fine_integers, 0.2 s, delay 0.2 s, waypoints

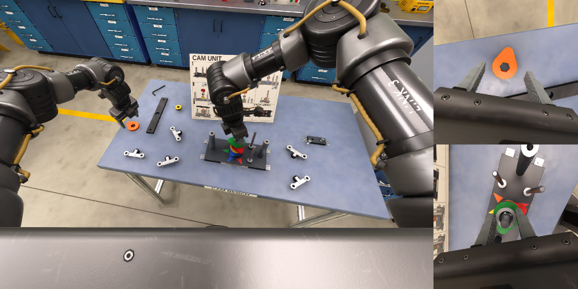R 499 -87 981, 9 -26 -96, -94 -34 0, 37. L 653 421 906, 15 23 -96, 85 -53 1, 74. Base. Head 0 57. Camera 120 1 1521, 54 0 -84, 0 -100 0
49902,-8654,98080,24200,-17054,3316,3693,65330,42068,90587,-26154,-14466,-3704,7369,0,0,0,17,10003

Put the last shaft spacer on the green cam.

49832,-8649,97238,24356,-16895,3373,2473,65304,42027,90658,-26137,-14373,-3688,7369,-9,0,-3,27,9999
